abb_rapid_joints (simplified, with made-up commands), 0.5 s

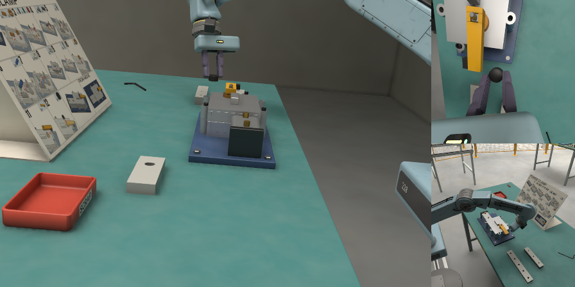R joints 34 56 9 53 -26 108 6, 617 -267 110, -14 38 -91, 94 34 0, 22. Torso joints 506. Base. Camera 571 902 317, 1 -95 -31, -100 -4 8
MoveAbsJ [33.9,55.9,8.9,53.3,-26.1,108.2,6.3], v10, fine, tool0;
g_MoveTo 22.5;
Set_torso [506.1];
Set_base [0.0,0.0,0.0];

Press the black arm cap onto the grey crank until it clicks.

MoveAbsJ [31.5,43.3,9.6,75.0,-17.8,94.9,14.3], v200, fine, tool0;
g_MoveTo 12.9;
Set_base [0.0,-0.1,0.0];
